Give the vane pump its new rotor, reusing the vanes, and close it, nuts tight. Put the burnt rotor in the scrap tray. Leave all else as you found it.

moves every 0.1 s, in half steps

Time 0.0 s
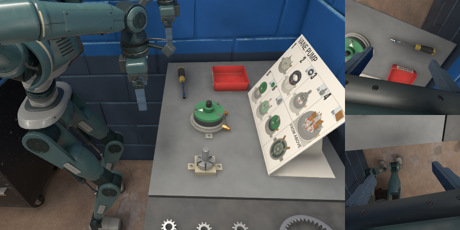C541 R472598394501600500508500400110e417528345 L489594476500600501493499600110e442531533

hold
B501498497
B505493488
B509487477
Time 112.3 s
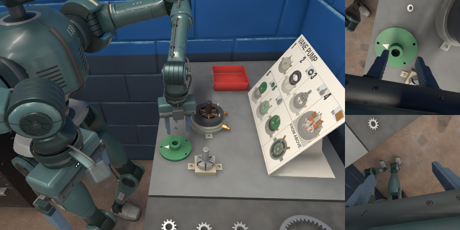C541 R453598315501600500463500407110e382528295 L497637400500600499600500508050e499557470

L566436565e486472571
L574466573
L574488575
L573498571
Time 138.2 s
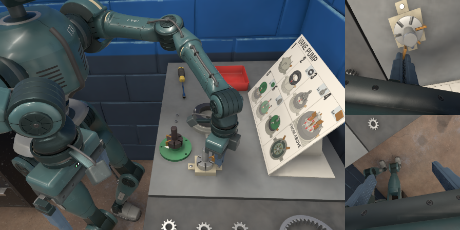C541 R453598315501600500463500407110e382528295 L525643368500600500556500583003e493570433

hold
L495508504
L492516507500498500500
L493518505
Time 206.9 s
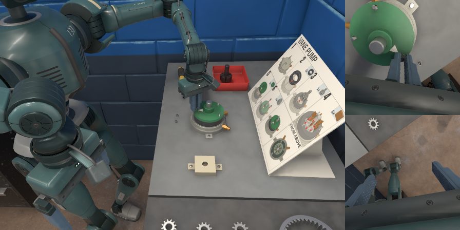C541 R453598315501600500463500407110e382528296 L511641427500600500411500455009e493568498

L500500500500500500510
L500500500500500500508
hold
hold
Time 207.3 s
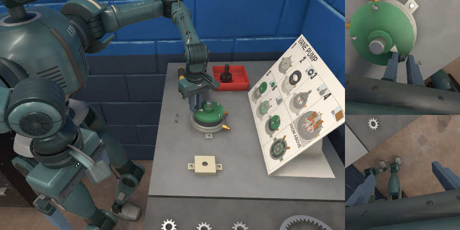C541 R453598315501600500463500407110e382528296 L511641427500600500411500455017e493569498

L500500500500492500500
L500500500500452500500
L500500500501408502500
L500500500501388502500e501498497
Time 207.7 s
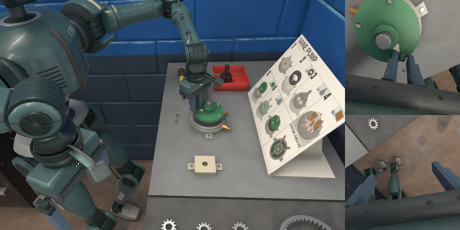C541 R453598315501600500463500407110e382528296 L511640427500600500433500426017e493569498

L500500500501386502500
L500500500500386500500
L500502500500386500500e500502500
L500500500500386500500
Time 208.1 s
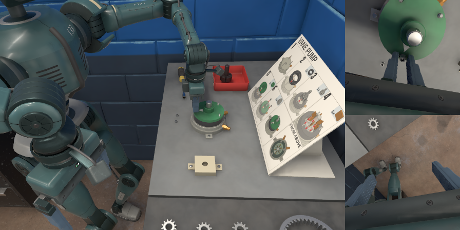C541 R453598316501600500463500407110e382527296 L511641427500600500513500401017e493569498

L500500500501386502500e500498500
L500500500501386502500
L500498500500386500500
L500500500500386500500e500498500
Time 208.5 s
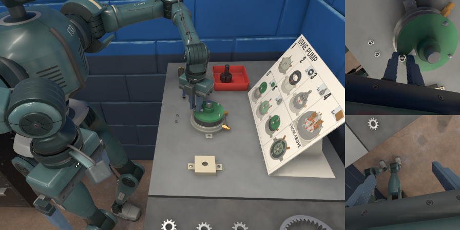C541 R453598315501600500463500407110e382527296 L511640427500600500584500446017e493570498

L500500500499386503500
L500500500499386503500
L500500500501386502500e500502500
L500500500500386500500
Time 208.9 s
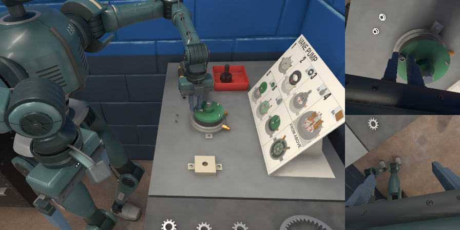C541 R453598316501600500463500407110e382527295 L511641427500600500595500530017e493570498

L500500500500386500500e499498503
L500500500501386502500
L500500500501386502500
L500500500501384502500e499498503
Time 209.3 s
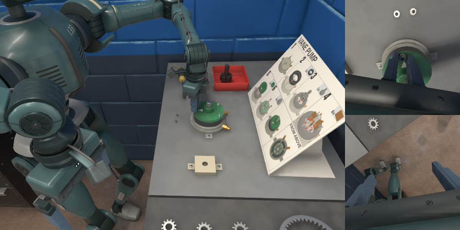C541 R453598315501600500463500407110e382527296 L511640427500600500539500592017e493570498

L500500500500386500500
L500500500500386500500
L500500500498386501500e499500503
L500500500499386503500
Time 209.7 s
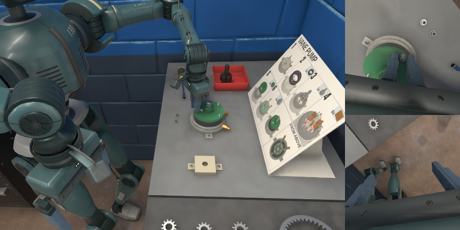C541 R453598315501600500463500407110e382527296 L511640427500600500454500589017e493570498

L500500500501394502483
L500502500500434500500
L500500500500478500500
hold
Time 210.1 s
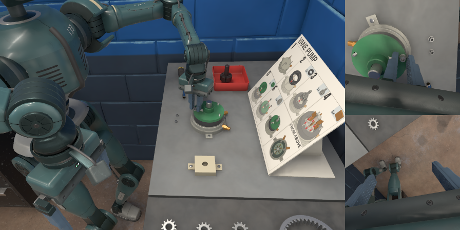C541 R453598315501600500463500407110e382527295 L511641427500600500416500555017e493571498

L500500500500500500500
hold
hold
hold
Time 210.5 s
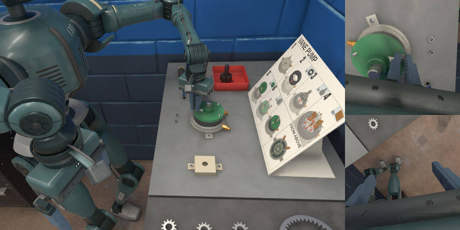C541 R453598315501600500463500407110e382527295 L511641427500600500416500555009e493571498

L500500500500508500500
L500500500499548498500e499494498
L500500500499592498500
L500500500500610500500
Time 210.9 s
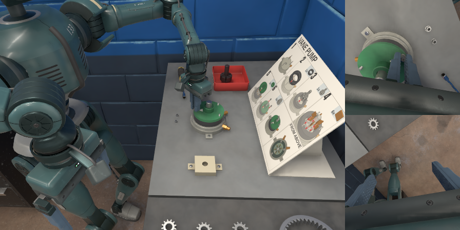C541 R453598315501600500463500407110e382527295 L511641427500600500450500587009e493570498

L500500500500614500500e499498498
L500500500499614498500
L500500500499614498500
Re501500502 L500500500499614498500e501496497
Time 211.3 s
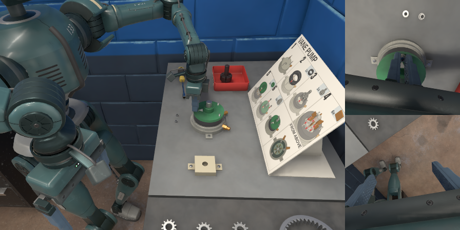C541 R453598316501600500463500407110e382527295 L511641427500600500534500594009e493570498

L500500500499614498500
L500500500499614498500
L500500500500614500500e500498500
Re499506498 L500500500502614499500
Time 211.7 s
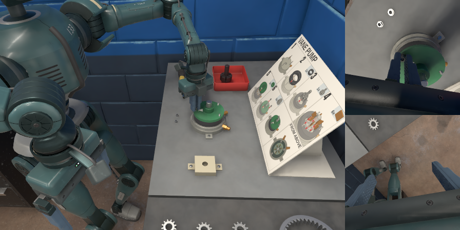C541 R453598316501600499463500407110e382527296 L511641427499600500594501534009e493570498

L500500500501614497500
L500500500499614498500e499496503
L500500500499614498500
L500500500499614498500
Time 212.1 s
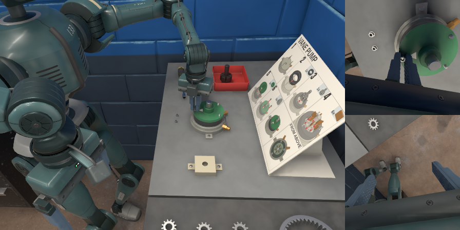C541 R453598315501600500463500407110e382527295 L511641427500600500587500450009e493569498

L500500500500616500500e500498500
L500500500499616498500
L500500500499614498500
Re501500502 L500500500499614498500e501496497
